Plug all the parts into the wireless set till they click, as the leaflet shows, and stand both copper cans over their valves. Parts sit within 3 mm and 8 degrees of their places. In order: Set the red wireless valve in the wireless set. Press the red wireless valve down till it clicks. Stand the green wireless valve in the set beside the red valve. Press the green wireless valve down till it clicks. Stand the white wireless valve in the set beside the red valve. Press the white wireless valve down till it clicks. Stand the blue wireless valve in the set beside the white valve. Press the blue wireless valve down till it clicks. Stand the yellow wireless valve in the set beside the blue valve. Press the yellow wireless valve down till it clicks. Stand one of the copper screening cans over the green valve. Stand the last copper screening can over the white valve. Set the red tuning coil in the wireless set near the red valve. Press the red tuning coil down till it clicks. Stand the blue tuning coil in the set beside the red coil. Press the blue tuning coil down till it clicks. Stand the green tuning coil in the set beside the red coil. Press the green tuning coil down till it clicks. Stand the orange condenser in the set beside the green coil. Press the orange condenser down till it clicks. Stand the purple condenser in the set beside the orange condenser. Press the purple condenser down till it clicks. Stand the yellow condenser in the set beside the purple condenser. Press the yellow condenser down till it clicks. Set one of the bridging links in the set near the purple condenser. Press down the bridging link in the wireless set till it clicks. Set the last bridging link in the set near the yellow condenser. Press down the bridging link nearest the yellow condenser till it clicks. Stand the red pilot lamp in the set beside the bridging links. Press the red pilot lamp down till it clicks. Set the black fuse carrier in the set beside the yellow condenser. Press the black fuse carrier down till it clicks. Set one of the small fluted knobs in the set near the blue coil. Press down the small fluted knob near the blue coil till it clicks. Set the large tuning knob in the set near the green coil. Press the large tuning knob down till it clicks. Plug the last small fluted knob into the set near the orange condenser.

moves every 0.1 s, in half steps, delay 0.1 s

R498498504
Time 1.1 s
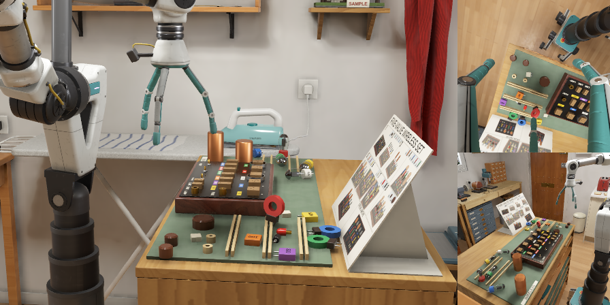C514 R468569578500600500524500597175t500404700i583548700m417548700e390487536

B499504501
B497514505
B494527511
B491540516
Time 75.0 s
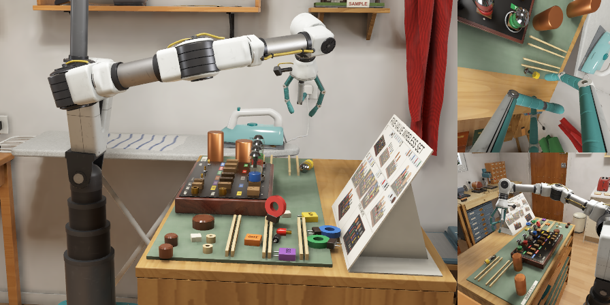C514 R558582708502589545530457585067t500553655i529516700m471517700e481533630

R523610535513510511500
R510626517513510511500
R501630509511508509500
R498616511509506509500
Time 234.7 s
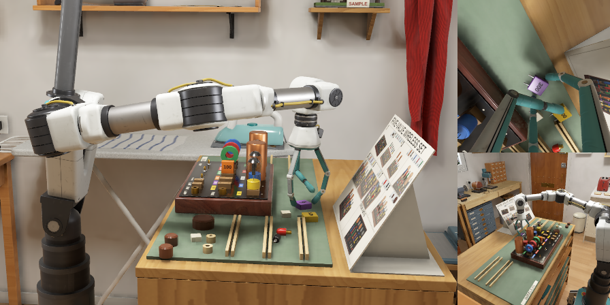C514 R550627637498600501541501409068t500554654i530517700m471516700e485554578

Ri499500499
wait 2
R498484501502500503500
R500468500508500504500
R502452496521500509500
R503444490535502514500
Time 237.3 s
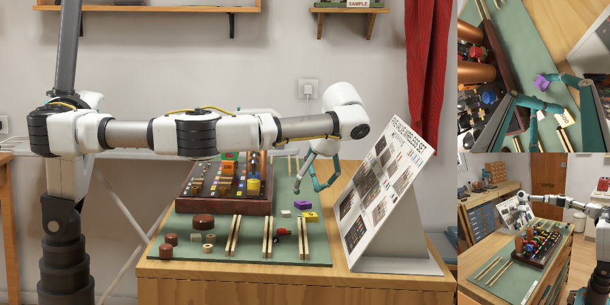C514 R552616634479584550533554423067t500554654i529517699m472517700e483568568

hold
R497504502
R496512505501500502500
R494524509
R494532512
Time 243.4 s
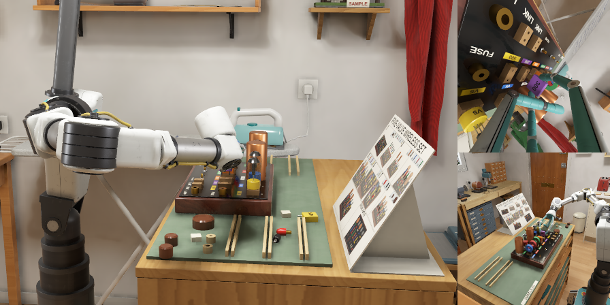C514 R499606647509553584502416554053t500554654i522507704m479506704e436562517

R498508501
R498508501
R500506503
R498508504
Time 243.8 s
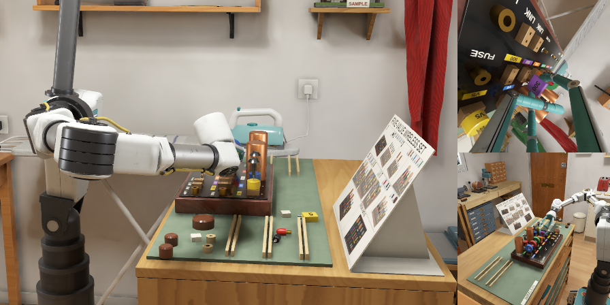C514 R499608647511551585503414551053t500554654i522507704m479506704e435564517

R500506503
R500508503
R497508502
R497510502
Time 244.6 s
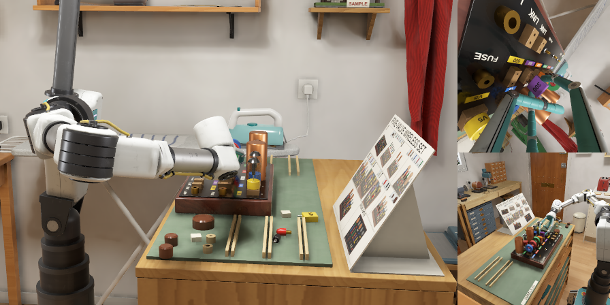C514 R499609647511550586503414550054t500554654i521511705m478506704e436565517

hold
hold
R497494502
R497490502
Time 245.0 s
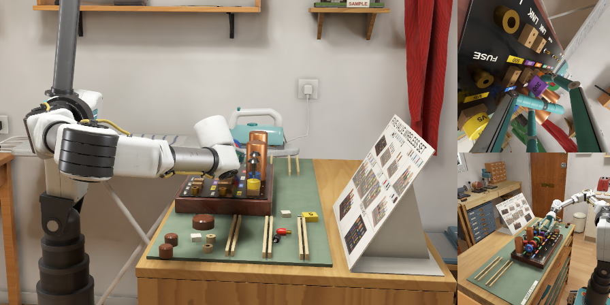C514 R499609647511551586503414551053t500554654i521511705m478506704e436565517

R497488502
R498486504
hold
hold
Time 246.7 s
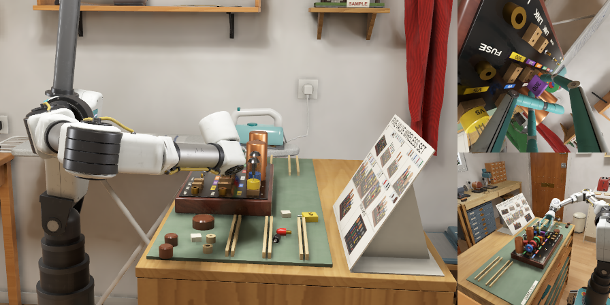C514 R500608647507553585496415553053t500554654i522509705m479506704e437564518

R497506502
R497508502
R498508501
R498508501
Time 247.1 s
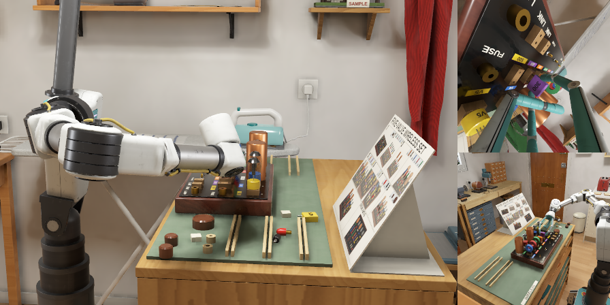C514 R499610647507553584495416553053t500554654i522509705m479506704e437565518

R500506503
R500506503
R498506504
R498508501
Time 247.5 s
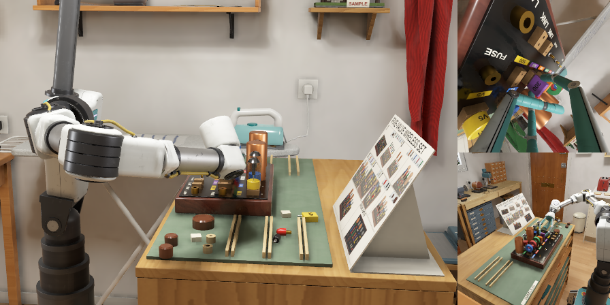C514 R500611647506553584495416553053t500554654i522510705m479506704e438565518

R498508501
R498508501
R498498501
hold
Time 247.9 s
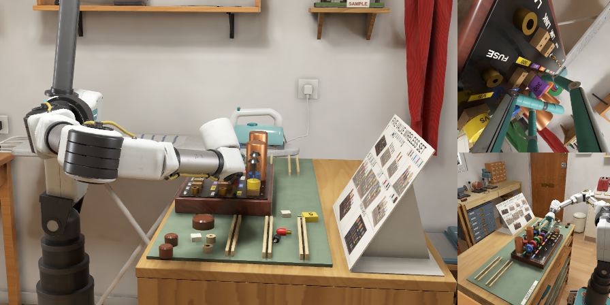C514 R500612647507553585495415553054t500554654i522512705m479508704e438566518

hold
hold
hold
hold
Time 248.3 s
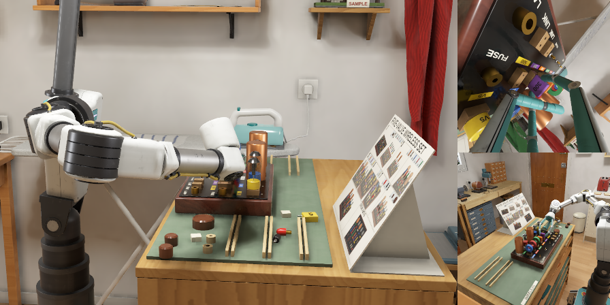C514 R500612647507553585495416553054t500554654i522511705m479507704e438566518

Ri508504500m491505500
Ri513508500m483510500
Ri518510499m480511499
Ri509505498m489507498
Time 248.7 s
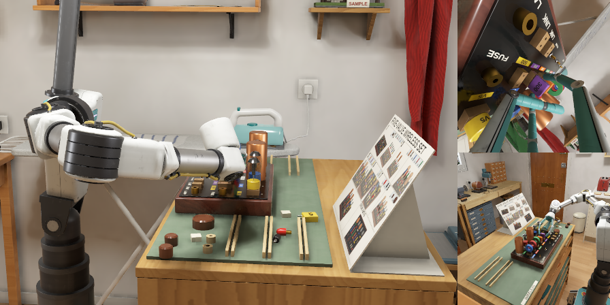C514 R500612647507553584495416553068t500554654i530516705m469514704e438566518

Ri498499497m503501497
Ri492497497m510498497
hold
Ri497499498m504499499
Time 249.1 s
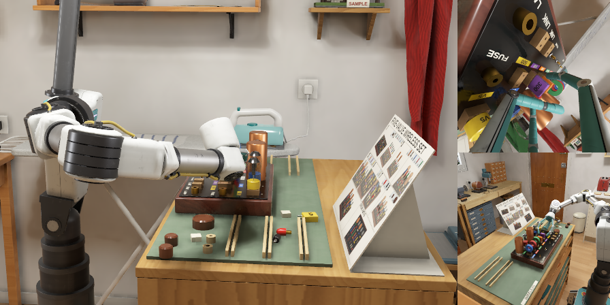C514 R500612647507553584495416553070t500554654i531517701m469516701e438566518

Rm501500499
Ri499500499
Rm500501499
Rm500501500
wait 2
R497486500494498499500
R498472497486498495500
R496460495472496488500
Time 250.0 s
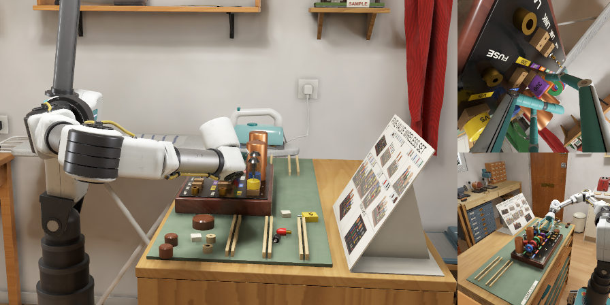C514 R499612646506554584495416554067t500554654i529517700m471517700e438566518

R492454496457496484500
R487452502440492479500
R482450506429490477500
R478454514422488477500
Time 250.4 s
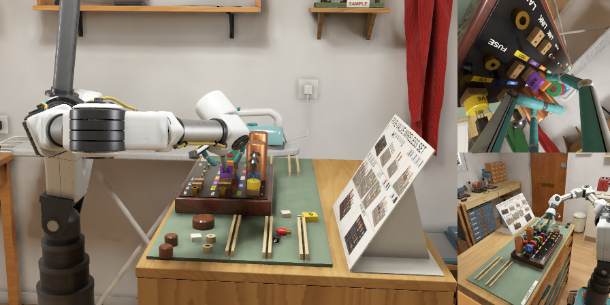C514 R499606645509568572487429569067t500554654i529517700m471517700e440553521

R476458518419488480500e537328614
R474470519424488483500
R475482520433488486500
R481500514451490491500
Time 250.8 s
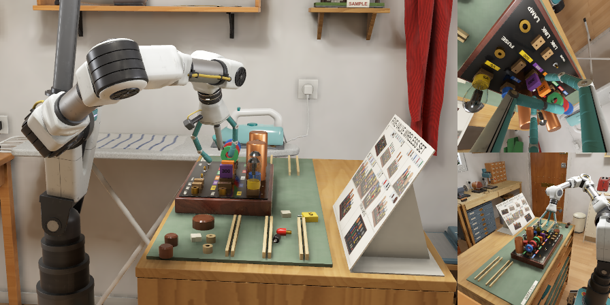C514 R495601645514591539475465591067t500554654i529517700m471517700e447526538

R489514508469492495500
R495520504483496497500
R498518501
R498514501
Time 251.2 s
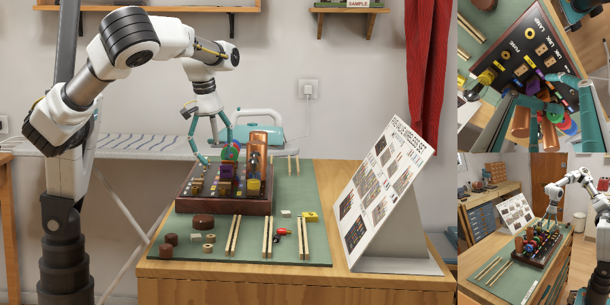C514 R494603645516597518470487595067t500554654i529517700m471517700e450515551

R497512502
R497514502
R497516502
R497516502
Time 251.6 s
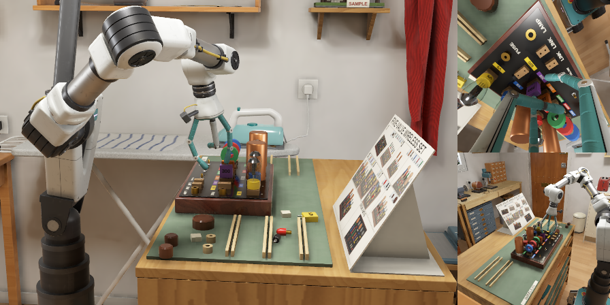C514 R494605645517597517470488595067t500554654i529517700m471517700e451515552

R497518502
R498520501m502499501
R500524503m505498501
R498526501m507497502
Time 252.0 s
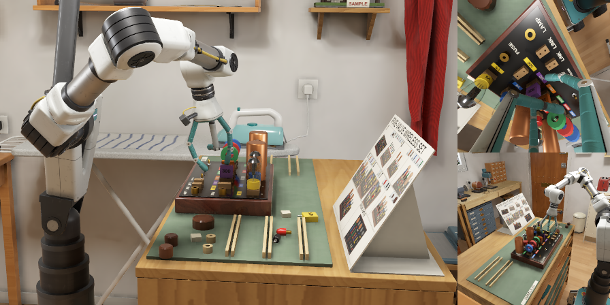C514 R493606645518597518470488594069t500554654i529517700m469517698e452516551

R498528501m507498504
R498528501m507499505
Rm510498505
Rm510498505
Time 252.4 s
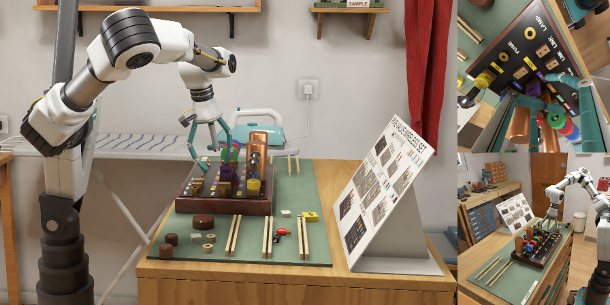C514 R494607646519596520470487594067t500554654i529517700m471516698e451516551

Rm509499505
Rm507500504
Rm505502504
R497522500m503503502
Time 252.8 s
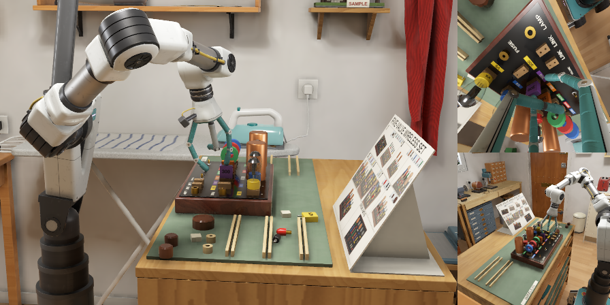C514 R494606646520596521470486594066t500554654i529517700m473516700e451517550

R498506501m501504502
R498476501490488507500m500505501
R498438504486470505500m499504500
R499402506483444500500m498503498
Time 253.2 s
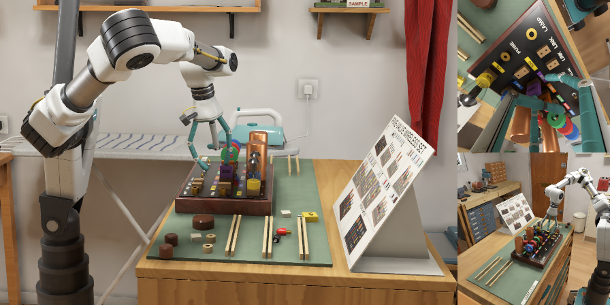C514 R494605645518597519467488594067t500554654i529517700m473520701e451517550

R498382504482422496500m498498498e494488505
R508392497481408494500m499497499
R527414486483404493500m500497500
R548440475484400494500
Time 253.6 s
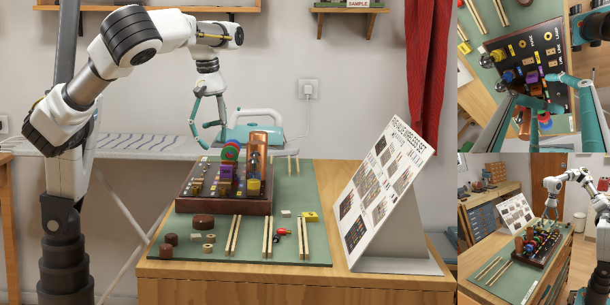C514 R495588645513598515431498573068t500554654i529517700m470518699e451515552

R567460466484392494500
R580474460484386494500e540542504
R583482458485380493500e540542508
R581488459486378495500e539538514
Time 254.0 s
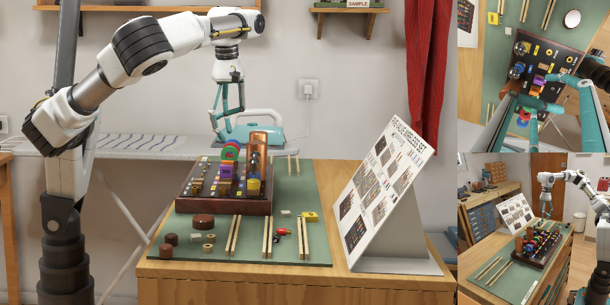C514 R505582639507599513402504521067t500554654i529517700m471517699e456520553

R581492459489378495500
R580494460490378497500
R578496461493376497500
R577498459493376497500
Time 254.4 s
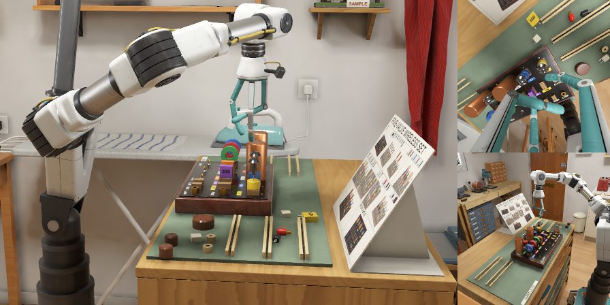C514 R518580631501600510411506455067t500554654i529517700m471517699e463526555

R577500459496376498500
R575502461497376500500e538528539
R576504462500376503500e540528548
R576508462501376502500e539522554
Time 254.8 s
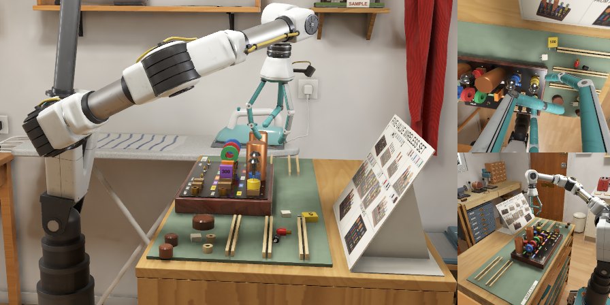C514 R530580624495600507460505409067t500554654i529517700m471517699e469532561

R578512461502376503500
R578520461505378504500
R577526459506378505500
R570540464507378507500
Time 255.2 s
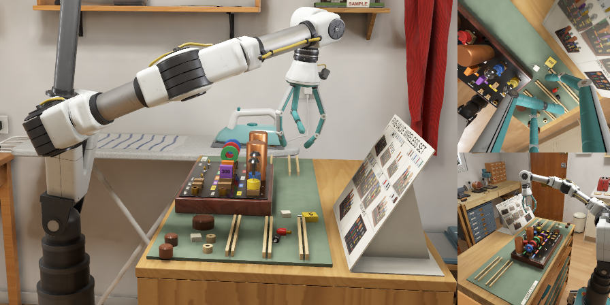C514 R543583617489599504526507404067t500554654i529517700m471517699e476535570

R561556468510378507500
R545576477511378509500
R528594487514378509500
R512608496514382509500
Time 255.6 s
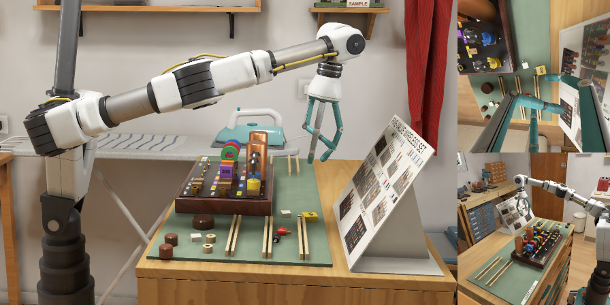C514 R553593612483599500580514442067t500554654i529517700m471517699e482542582

R502612499514390509500
R496602501513410508500
R492584503509440506500
R492560503505466504500
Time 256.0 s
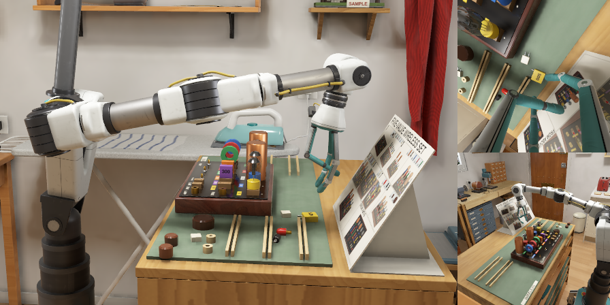C514 R553610611478598497598522496067t500554654i529517700m471517699e485551583

hold
hold
hold
R497500502
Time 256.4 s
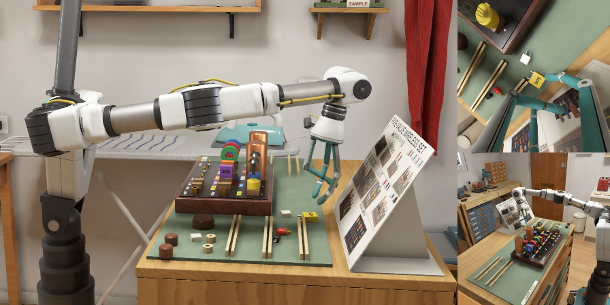C514 R553616611477597496597523507067t500554654i529517700m471517699e486555582

hold
Ri498499499m502498500
hold
Ri499499500
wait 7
R496504501502500499500
R493512500
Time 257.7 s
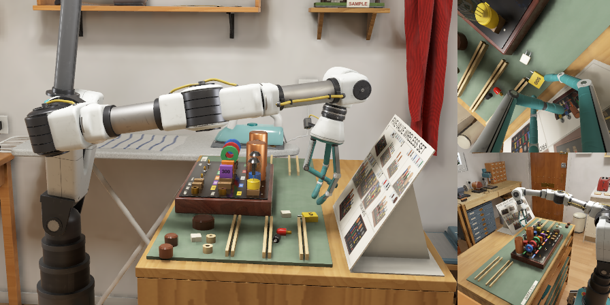C514 R553616611477597496597523507065t500554654i527516700m473515699e486555582

R490524497503500498500
R489534498503502498500
R489542498503502498500
R490544500
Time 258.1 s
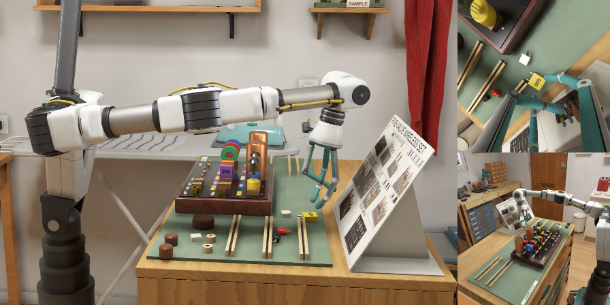C514 R552620611478598497597522507065t500554654i527516700m473515699e485556578

R493538500502500499500
R494530502
hold
R497506502
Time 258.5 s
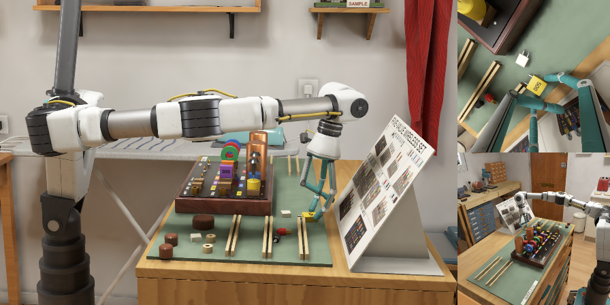C514 R551626610479598498598521507065t500554654i527516700m473515699e485560575

hold
hold
hold
Ri484490501m516491501
hold
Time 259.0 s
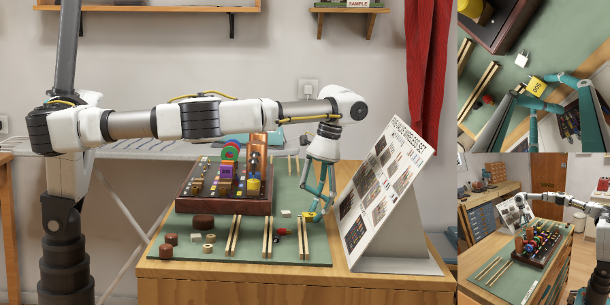C514 R551627610479598499598521507065t500554654i527516700m473515699e485560574

Ri483490500m517491500
Ri478491497m521492498
Ri475493495m524493496
Rm523494496
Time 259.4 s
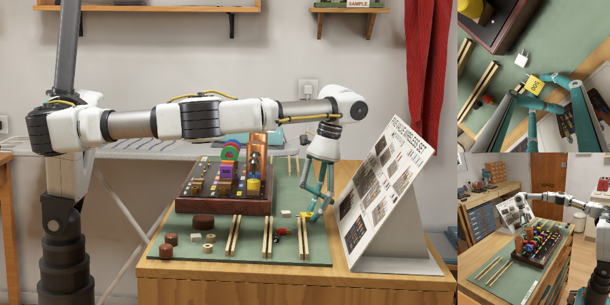C514 R551627611479598499598521507054t500554654i522508703m478508703e485560575

Ri476496494m523495495
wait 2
R496484505500504500500
R497464507501514502500
R497434507503538500500
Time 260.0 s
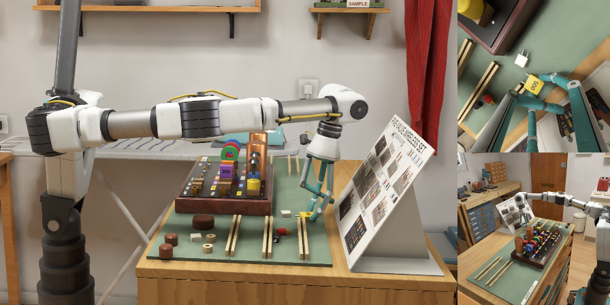C514 R551626611479598499598521506053t500554654i521507704m478508705e485560575

R499412506506566501500
R497398500507590503500
R498396494510606507500
R496396491511612512500e483470470
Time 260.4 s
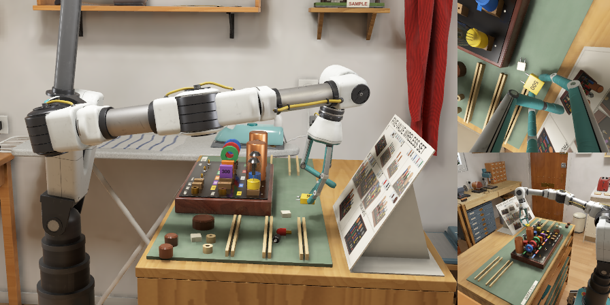C514 R552613612480598509593522471053t500554654i521507704m478507705e483556573

R493402490511616519500
R489406491512616523500
R483414493514616529500
R472422498513614535500
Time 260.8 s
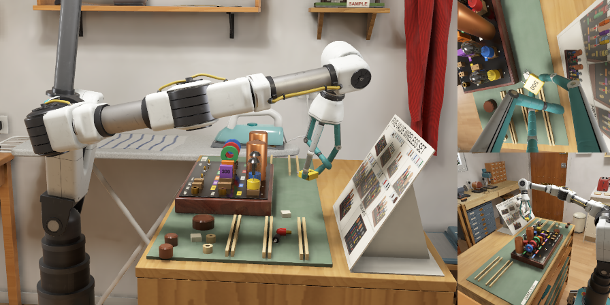C514 R551597611482594528555533423053t500554654i521507704m478507705e480551568

R459428505514612539500
R445440513516610546500
R437452518516608550500e447512410
R429466521518606556500
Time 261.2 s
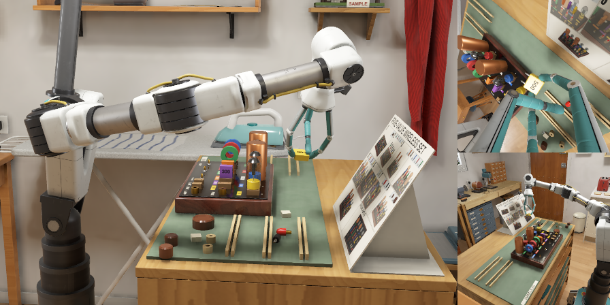C514 R545586613486588546493545411053t500554654i521507704m478507705e475550556

R427474525519604560500
R424482528520600565500
R423488531520596569500
R422494532521592574500
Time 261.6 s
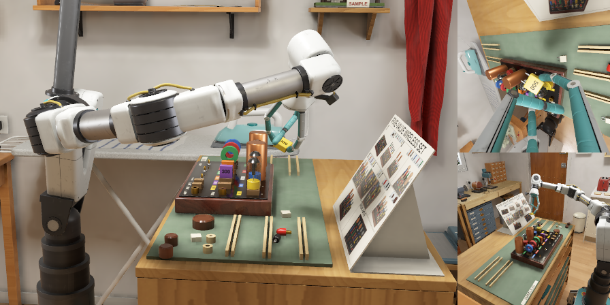C514 R534582618490578562433541438053t500554654i521507704m478507705e465553541

R422498532523590580500e426530425
R422502532525586583500
R422504532526582585500
R421504535527578589500
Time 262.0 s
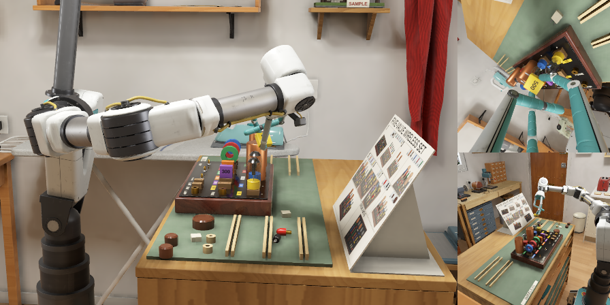C514 R522581623494565575402509484053t500554654i521507704m478507705e453558529

R421508535527572592500
R420510536529568595500
R420516536530564597500e420530454
R420524536531558598500
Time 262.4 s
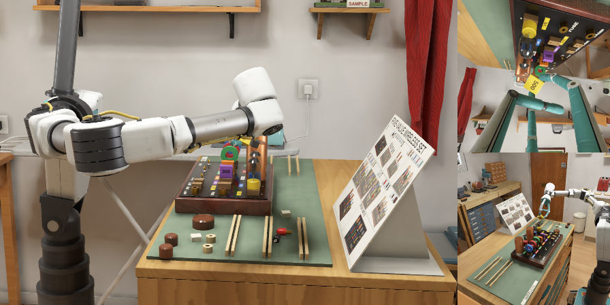C514 R510582630498550586411459522053t500554654i521507704m478507705e440563519

R426534534531552598500
R443556527530546597500
R461574518531540594500
R479592508531536591500
